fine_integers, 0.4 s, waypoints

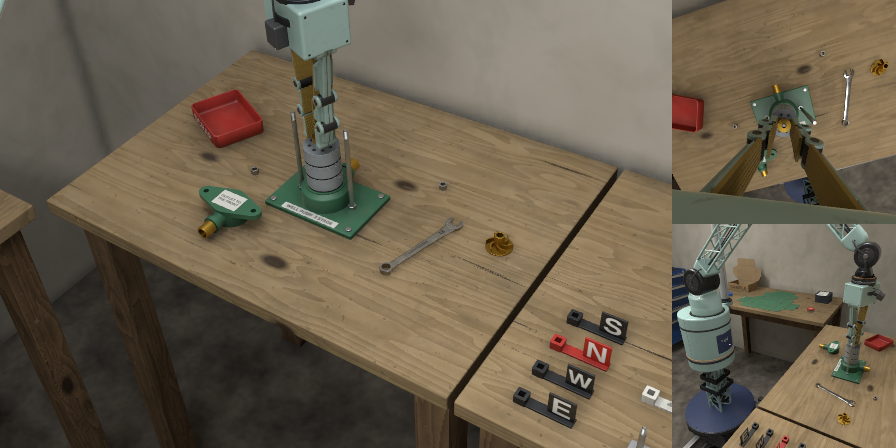R 860 10 156, 0 0 -100, -41 -91 0, 26. Camera -50 -753 997, 58 48 -66, 58 -81 -8
85974,982,15635,30695,-6556,-5,2576

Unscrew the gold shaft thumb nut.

85981,985,15629,31202,-3344,-25,4115
